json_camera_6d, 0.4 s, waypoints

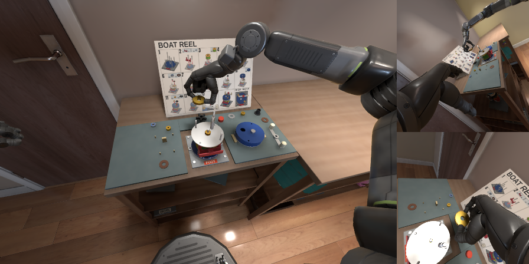R 2 -102 477, -15 77 62, -86 -41 31, 20, tips 17 22 107, 17 70 108, 6 45 63, -10 43 56, -22 42 51. L -415 58 289, 36 34 87, -70 71 1, 96, tips 15 12 123, 21 -106 124, 4 -106 125, -13 -107 122, -28 -104 102. Base. Head -13 40. Camera 458, 4 -65 -76
{"right": {"position": [0.002, -0.102, 0.477], "rotation": [-0.495, 0.490, -0.718, -0.857, -0.414, 0.308], "gripper": 0.020, "thumb": [0.017, 0.022, 0.107], "index": [0.017, 0.070, 0.108], "middle": [0.006, 0.045, 0.063], "ring": [-0.010, 0.043, 0.056], "little": [-0.022, 0.042, 0.051]}, "left": {"position": [-0.415, 0.058, 0.289], "rotation": [0.613, 0.614, -0.497, -0.702, 0.712, 0.014], "gripper": 0.096, "thumb": [0.015, 0.012, 0.123], "index": [0.021, -0.106, 0.124], "middle": [0.004, -0.106, 0.125], "ring": [-0.013, -0.107, 0.122], "little": [-0.028, -0.104, 0.102]}, "base": [0.000, 0.000, 0.000], "head": [-0.227, 0.697]}

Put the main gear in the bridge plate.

{"right": {"position": [0.048, -0.071, 0.441], "rotation": [-0.502, 0.486, -0.715, -0.852, -0.419, 0.314], "gripper": 0.006, "thumb": [0.017, 0.028, 0.105], "index": [0.018, 0.062, 0.105], "middle": [0.006, 0.045, 0.063], "ring": [-0.010, 0.043, 0.056], "little": [-0.022, 0.042, 0.051]}, "left": {"position": [-0.415, 0.058, 0.288], "rotation": [0.614, 0.615, -0.495, -0.702, 0.712, 0.014], "gripper": 0.096, "thumb": [0.015, 0.012, 0.123], "index": [0.021, -0.106, 0.124], "middle": [0.004, -0.106, 0.125], "ring": [-0.013, -0.107, 0.122], "little": [-0.028, -0.104, 0.102]}, "base": [0.000, 0.000, 0.000], "head": [-0.230, 0.697]}
